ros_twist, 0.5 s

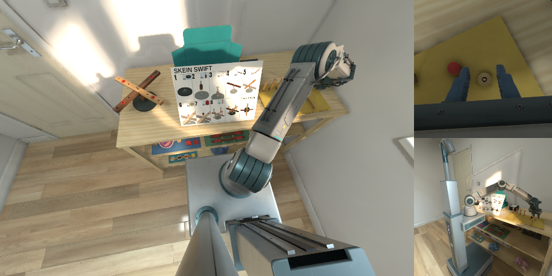R 544 -565 60, 54 -17 -83, -29 -96 1, 39. Base. Head -7 65. Camera -16 142 687, 41 -5 -91, -12 -99 0

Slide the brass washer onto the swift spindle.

twist: {linear: {x: -0.004, y: -0.002, z: -0.035}, angular: {x: 0.00, y: 0.00, z: 0.00}}
gripper: {position: 0.039}
cmd_vel: {linear: {x: 0.000, y: 0.000}, angular: {z: 0.000}}
head: {pan: 0.00, tilt: 0.00}
